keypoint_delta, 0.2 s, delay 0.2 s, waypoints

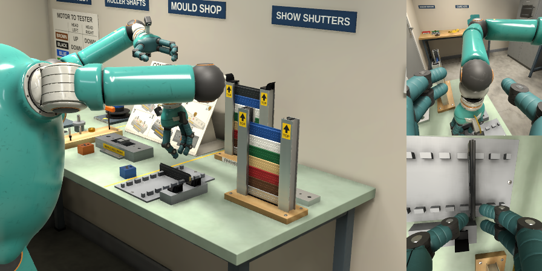R -72 554 1641, 12 99 9, 69 -15 71, 14, tips 0 -16 145, 12 14 146, -12 15 146. L -129 277 1698, 39 21 -90, -92 6 -39, 70, tips 0 44 146, 12 -43 147, -12 -43 147. Base. Camera 652, 0 29 96, 100 0 0

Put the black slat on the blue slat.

R490562530483500492493503496t500500500i500500500m500499500 L501501500494497499502500501t500501500i500499500m500499500 B500500500
